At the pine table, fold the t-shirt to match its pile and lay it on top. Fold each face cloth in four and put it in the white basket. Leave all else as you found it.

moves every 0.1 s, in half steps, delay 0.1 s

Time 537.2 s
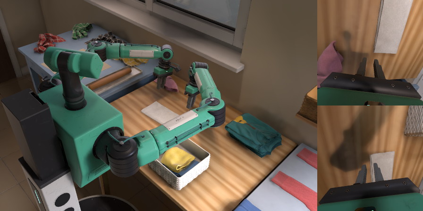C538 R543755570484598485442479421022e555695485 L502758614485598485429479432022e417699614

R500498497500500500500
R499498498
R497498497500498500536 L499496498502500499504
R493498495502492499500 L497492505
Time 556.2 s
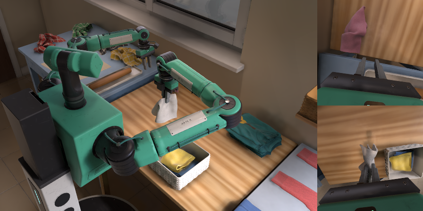C538 R511723538500600501569501428009e564677464 L483749652513598488431500428026e391697619

R513496420
R511500422501500502500
R511500422503500503500e518510421
R513502420504500505500e515510413
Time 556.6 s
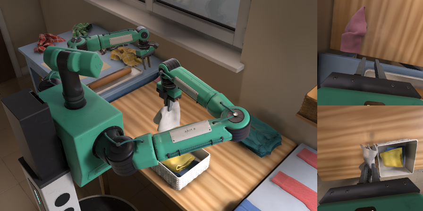C538 R513722521499600502569502428009e568678449 L483749652513598488431500428026e391697619

R513502420
R513504417501500504500
R513506420501500504500
R510508436503500503500
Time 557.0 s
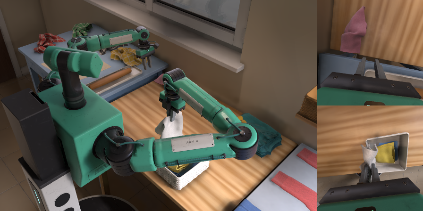C538 R516723505496600504569505428009e571680430 L483749652513598488431500428026e391697619

R506506454
R503502475
hold
R499500498
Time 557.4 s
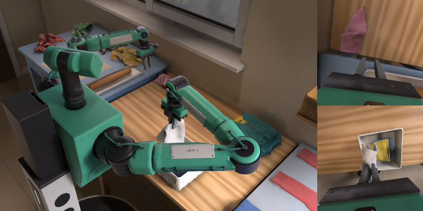C538 R517725496495600505569507428009e571684418 L483748652513598488431500428026e391697619

hold
hold
hold
hold
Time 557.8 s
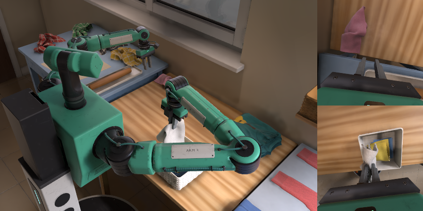C538 R517725497495600505569506428009e571684418 L483749652513598488431500428026e391697619

hold
hold
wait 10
R499508498501500502500
R500518497503500503500
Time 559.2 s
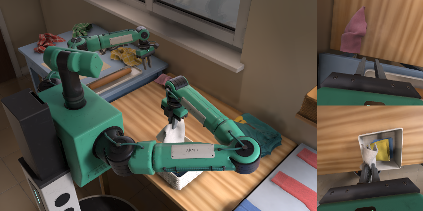C538 R517725497495600505569507428009e571684418 L483748652513598488431500428026e391697619

R502530496504500505500
R501538494505500503500e501522479
R501542494505500503500e499522480
R502540493505500503500e500524474
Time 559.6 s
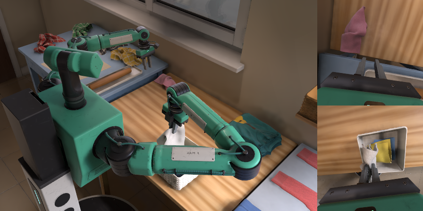C538 R518732496493599507569510428009e571687415 L483748652513598488431500428026e391697619

R507538492507500505500
R507536489505500506500
R510534484506500508500
R516530482508500507500
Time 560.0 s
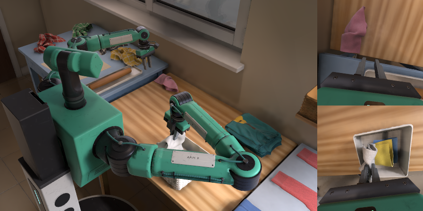C538 R519740495489599510569515429009e570693409 L483748652513598488431500428026e391697619

R518530478509500508500
R521530475508500507500
R521530475507500505500
R521528478505500503500
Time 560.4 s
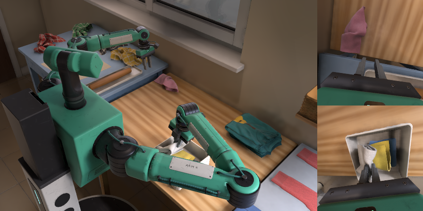C538 R524747490485598516568522430009e567698397 L483748652513598488431500428026e391697619

R519528479
R518530478503500503500
R519530479
R521528478503500503500
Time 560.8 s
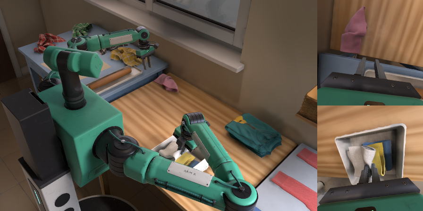C538 R528754486483597518567525430009e564701388 L483748652513598488431500428026e391697619

R520528476
R518528478
R515522483
R510516487
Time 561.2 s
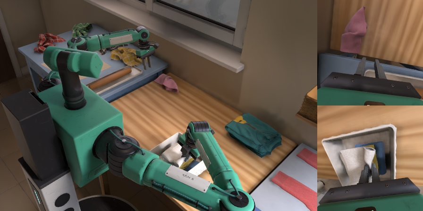C538 R532760481482597518567526431009e560702381 L483748652513598488431500428026e391697619

R507508492
R502502496
hold
hold
R499498498500500500525
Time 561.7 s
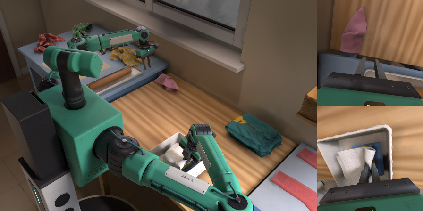C538 R534762480481597518567526431009e559702378 L483748652513598488431500428026e391697619

hold
hold
hold
hold
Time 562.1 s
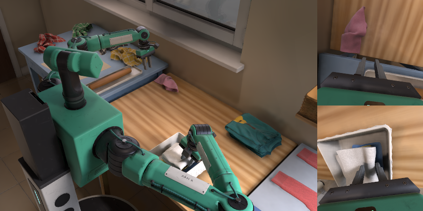C538 R534762480481597518567526431034e559702378 L483748652513598488431500428026e391697619

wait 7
R497500500
hold
hold
hold
R503486495497500497500
R508472491496500495500
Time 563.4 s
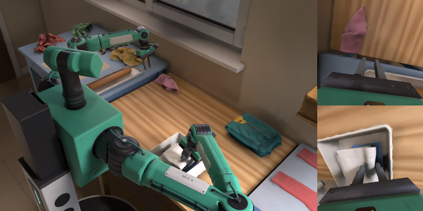C538 R533762480481597518567526431034e559703378 L483748652513598488431500428026e391697619

R508454494495502494500
R505440496494504492500
R503434500491506492500e515478524 Le507502499
R501436504491508492500e516476533
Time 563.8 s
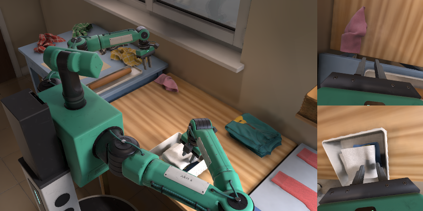C538 R535753479486598515567521429034e559701379 L483748652513598488431500428026e391697619

R502448509491514492500
R502462512491520495500
R499470521492524496500
R497474531492528496500
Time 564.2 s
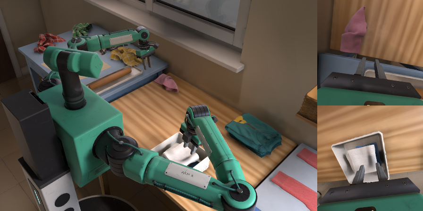C538 R536742481492599510560513421034e562696385 L483748652513598488431500428026e391697619

R494478543493530495500
R490480552495528497500
R488482561495528497500
R487484570493528498500e522474600
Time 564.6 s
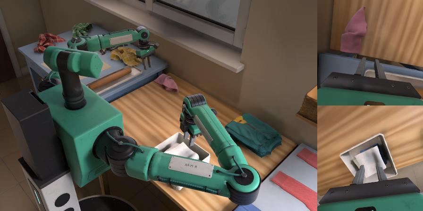C538 R535738489496600506543507410034e568693399 L483748652513598488431500428026e391697619

R485488579493530498500e518476611
R484490582495528497500e511478612
R486496571495522497500e507488595
R490498552497516497500
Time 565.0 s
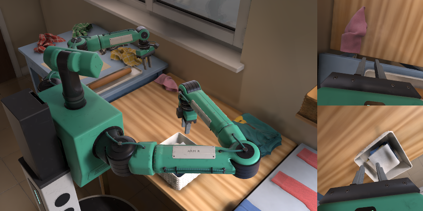C538 R532735506499600501523502403034e572689421 L483749652513598488431500428026e391697619

R493498526
R498498507
R499498498500500500500
R500498497
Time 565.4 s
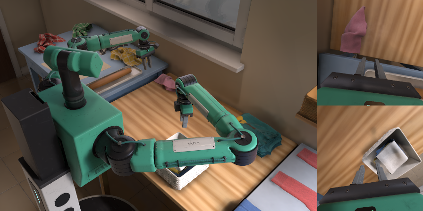C538 R531735513500600500516500401034e572687430 L483749652513598488431500428026e391697619

hold
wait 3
R500500497
hold
R500498497
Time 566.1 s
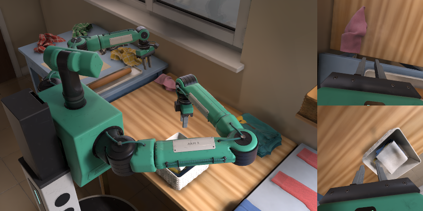C538 R531735513500600500516500401034e572687430 L483749652513598488431500428026e391697619

hold
hold
R500500518501506502504
R500500544502512506500 L499498498501500502500
R501502574503516507500 L501500502504500502500
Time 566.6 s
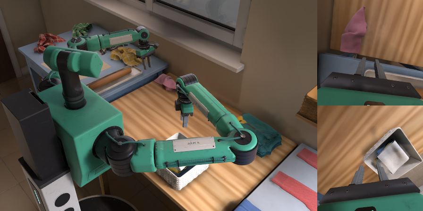C538 R531735515499600500513500401038e572687431 L483748652513598488431501428026e391697619

R502504594503520510500 L503502500504500502500
R499508601504522512500 L503502500505500503500
R501510602504524512500 L503502503505500503500
R501512600506524511500e483506578 L505502503505502503500
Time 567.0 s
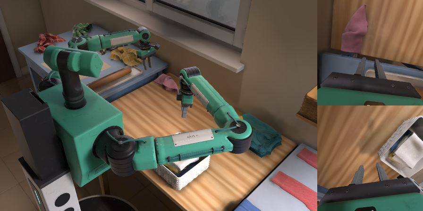C538 R532736535491600503499503400038e571689445 L484749653511599492430501428026e392696619

R501512600506524511500e481510578 L505504503
R503514598506522511500e478516577 L505506503504500502500
R501518597506522511500 L507508505505500503500
R501520597506524511500 L507508505505500503500
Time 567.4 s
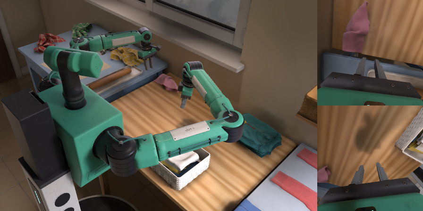C538 R533739556484598507482504402038e567692461 L485751654509599494430502429026e394697619

R501520597506524511500 L507506505505500503500
R502522594506524511500 L508508507505500503500
R502522594505524509500 L509510505505502503500
R502522594506524511500 L509512505505502503500
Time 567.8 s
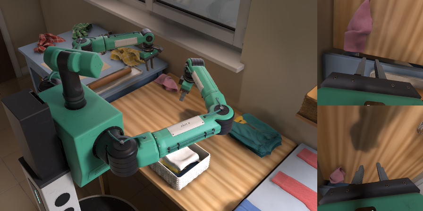C538 R533744577478596514465505407038e561696476 L487753656506600498430503429026e397697618

R500524592506524511500 L509512508505500503500
R500528592510526510500 L510514510508500504500
R501534590513526510500 L512518508511502507500
R502538588513528510500 L515522509512502508500
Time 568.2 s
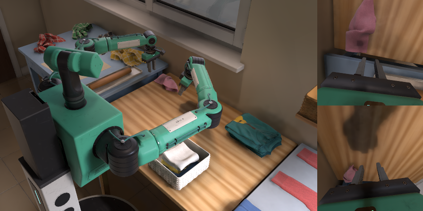C538 R533750597473594522448506415038e552701490 L489757658503600502429504430026e401698618

R502544588513528510500 L517526512512500508500e545504492
R501548590515528509500 L517532512511500507500e545506492
R500550585515528509500 L516532513511502507500
R499542568511522507500 L513528510509502505500
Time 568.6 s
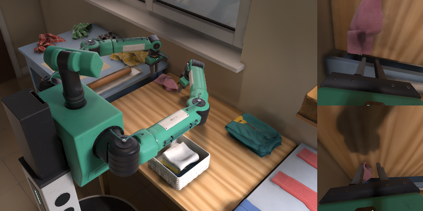C538 R534760616472589536432508427038e541708502 L492763661498599510428505431026e408698617

R501530548509516505500 L511520507508500504500
R500514523507510502500
R501502504 L502500499
R502496496
